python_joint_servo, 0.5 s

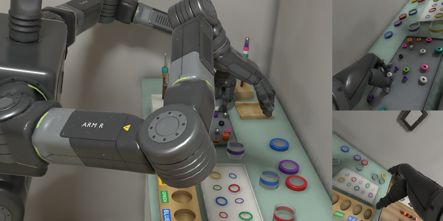R joints 112 35 -72 114 -106 101 -106, 471 -98 1054, 0 0 -100, 100 0 0, 96, tips 15 -12 123, 21 106 124, 4 106 125, -13 107 122, -28 104 102. L joints 94 69 -103 79 124 -46 -39, 532 397 785, -10 -14 -99, -82 57 0, 4, tips 15 -33 125, 16 -60 125, 6 -44 71, -10 -40 63, -21 -39 57. Torso joints 203. Base. Camera 235 -1071 1584, 8 87 -48, 100 -7 4
right.servo_j([1.949, 0.614, -1.261, 1.990, -1.844, 1.764, -1.842])
right.gripper.move(0.096)
right.move_thumb(0.015, -0.012, 0.123)
right.move_index(0.021, 0.106, 0.124)
right.move_middle(0.004, 0.106, 0.125)
right.move_ring(-0.013, 0.107, 0.122)
right.move_little(-0.028, 0.104, 0.102)
left.servo_j([1.637, 1.205, -1.799, 1.372, 2.156, -0.808, -0.674])
left.gripper.move(0.004)
left.move_thumb(0.015, -0.033, 0.125)
left.move_index(0.016, -0.060, 0.125)
left.move_middle(0.006, -0.044, 0.071)
left.move_ring(-0.010, -0.040, 0.063)
left.move_little(-0.021, -0.039, 0.057)
torso.move(0.203)
base.move(0.000, 0.000, 0.000)

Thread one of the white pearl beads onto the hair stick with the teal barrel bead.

left.servo_j([1.797, 1.387, -1.731, 1.594, 2.032, -0.984, -0.498])
left.gripper.move(0.000)
left.move_thumb(0.016, -0.036, 0.124)
left.move_index(0.016, -0.057, 0.125)
left.move_ring(-0.010, -0.040, 0.064)
left.move_little(-0.021, -0.039, 0.058)
